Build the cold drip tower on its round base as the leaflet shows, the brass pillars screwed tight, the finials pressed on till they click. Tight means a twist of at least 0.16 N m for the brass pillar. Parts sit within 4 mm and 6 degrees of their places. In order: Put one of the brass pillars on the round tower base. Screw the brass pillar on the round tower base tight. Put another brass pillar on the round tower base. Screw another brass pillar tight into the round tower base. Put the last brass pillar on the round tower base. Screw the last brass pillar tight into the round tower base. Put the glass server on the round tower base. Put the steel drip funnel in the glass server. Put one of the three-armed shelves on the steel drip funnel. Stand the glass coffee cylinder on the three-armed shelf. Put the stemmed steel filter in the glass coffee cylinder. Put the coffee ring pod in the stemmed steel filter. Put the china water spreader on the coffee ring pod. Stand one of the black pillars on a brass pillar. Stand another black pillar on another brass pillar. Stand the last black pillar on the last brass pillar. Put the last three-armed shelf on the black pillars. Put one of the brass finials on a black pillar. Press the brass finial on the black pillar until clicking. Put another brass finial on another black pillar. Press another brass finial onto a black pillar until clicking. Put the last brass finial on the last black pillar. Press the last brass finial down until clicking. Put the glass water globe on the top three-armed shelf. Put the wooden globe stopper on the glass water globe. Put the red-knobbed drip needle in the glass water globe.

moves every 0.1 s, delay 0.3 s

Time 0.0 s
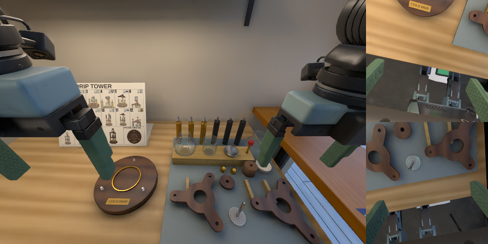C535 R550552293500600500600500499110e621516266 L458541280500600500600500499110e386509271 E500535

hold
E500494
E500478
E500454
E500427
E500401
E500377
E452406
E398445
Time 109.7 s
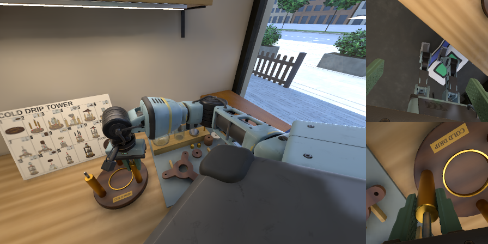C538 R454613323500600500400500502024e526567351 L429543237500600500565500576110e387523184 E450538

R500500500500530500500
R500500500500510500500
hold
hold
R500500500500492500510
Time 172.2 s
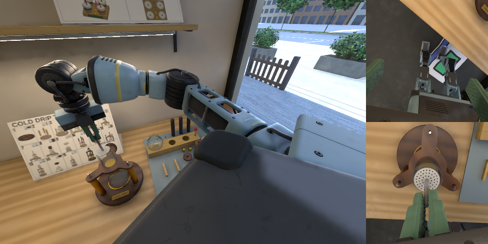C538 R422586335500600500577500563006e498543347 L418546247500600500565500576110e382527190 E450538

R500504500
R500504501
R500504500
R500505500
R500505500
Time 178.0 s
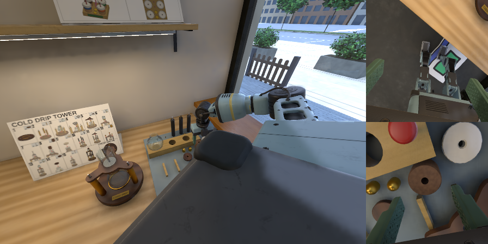C538 R525643385500600500596500527063e585556348 L418546247500600500565500576110e382527190 E450538

R500508502
R500504500
Re498498501
hold
hold
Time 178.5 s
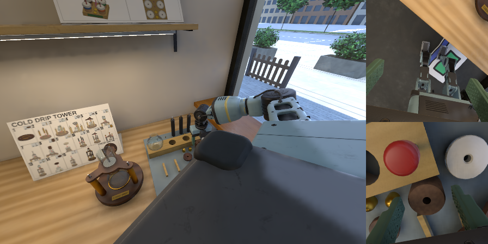C538 R524649389500600501596500527063e582559350 L418546247500600500565500576110e382527190 E450538

R500501499500500500474
R500500500
hold
hold
hold
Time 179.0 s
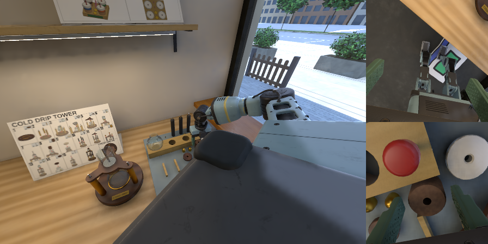C538 R523650389500600501596500527055e581559351 L418546247500600500565500576110e382527190 E450538

hold
R500490500
R500480500
R500472500
R499467499
R494463497499499499500
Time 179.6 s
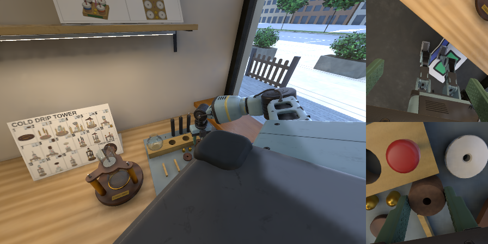C538 R524647389500600501596500527046e581559350 L418546247500600500565500576110e382527190 E450538

R488459494499498499500
R479459489500496500500
R471461484500495500500
R465465481500495500500
R462469480500495500500
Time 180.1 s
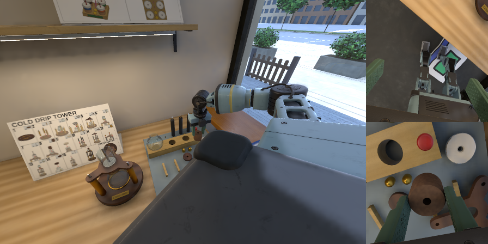C538 R520627387500600501596500529046e585554349 L418546247500600500565500576110e382527190 E450538

R461472479499495500500e474496512
R459474478499495500500
R458475478500494500500
R458478477500494500500
R457479478500495500500
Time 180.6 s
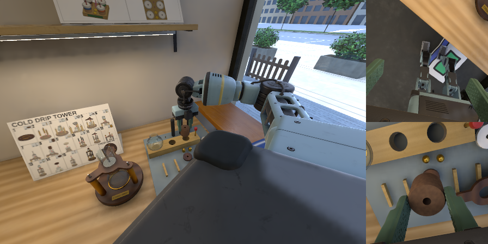C538 R499609377500600500592500538046e576553353 L418546247500600499565500576110e382527190 E450538

R456481478500495500500
R455481477500495500500
R456482476500495500500e456492503
R456484476500495500500e455491500
R455485476500495501500e454492497
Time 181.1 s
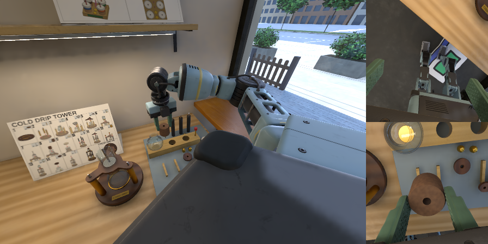C538 R475597364500600500588500548046e555552359 L418546247500600500565500576110e382527190 E450538

R454486476499495501500e453492494
R454488476499494500500
R454490476500494500500
R454492475501495501500
R455497476500496501500
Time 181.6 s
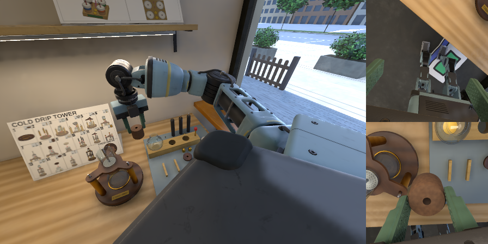C538 R450588351500600499583500556046e529547359 L418546247500600500565500576110e382527190 E450538

R458501478500496501500
R468503483
R479503489
R490502495500500500500
hold
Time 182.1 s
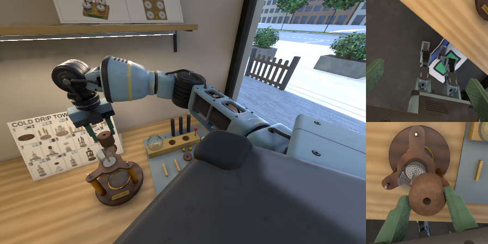C538 R426586338500600500578500563046e504545350 L418546247500600500565500576110e382527190 E450538

hold
hold
hold
R500501499
R501503498
R501504498500500501500
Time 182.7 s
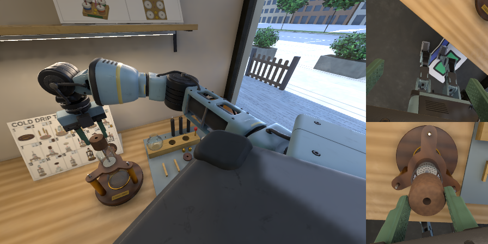C538 R422587336500600500578500563046e498545347 L418546247500600500565500576110e382527190 E450538

R501504499
R501503500500500500500
R500504500
R500505500
R500505500
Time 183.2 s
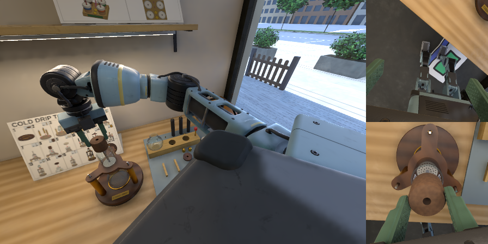C538 R423589335499600500578501563046e499546347 L418546247500600500565500576110e382527190 E450538

R500505501
R500505500
R500505500
R500505500
R500505500
